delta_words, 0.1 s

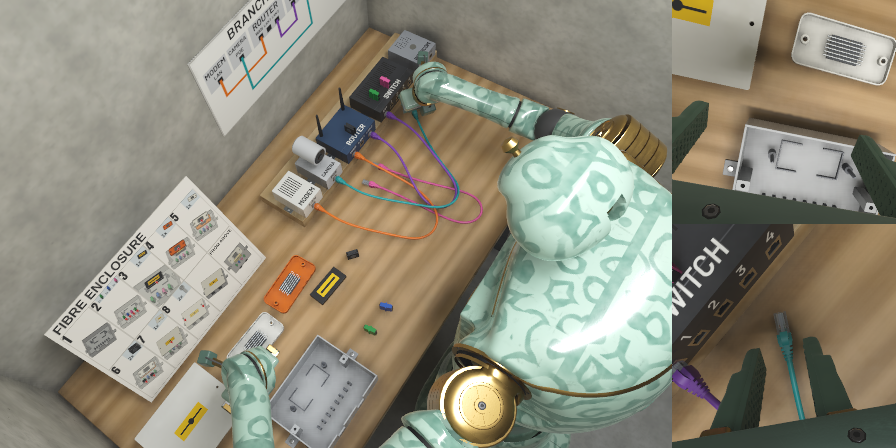R 71 1243 949, -12 90 41, 96 0 29, 30. L -297 1145 233, -22 96 16, 58 0 81, 110. Base. Camera 1303, -10 89 44, 99 11 0

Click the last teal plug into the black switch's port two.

R left 1 down 4 away 1 L right 0 B500500500
